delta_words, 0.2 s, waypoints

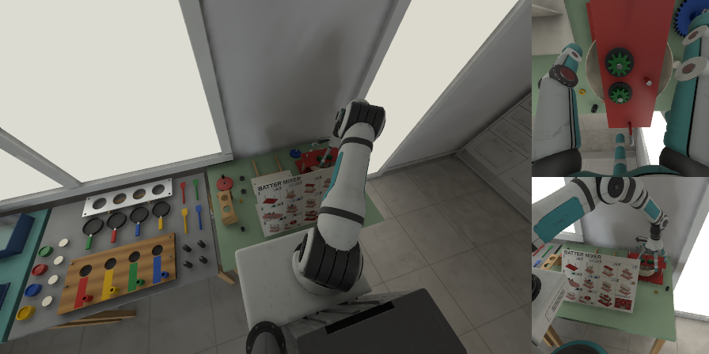R 367 838 727, 0 100 0, 65 0 76, 158, tips 0 -91 147, 113 -37 129, 53 72 147, -53 72 147, -113 -37 129. Base. Camera 1794, 0 83 56, 100 0 0

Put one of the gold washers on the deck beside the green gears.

R left 2 up 21 close 12t500513500i500500500m495493500r505493500l500500500 B500500500
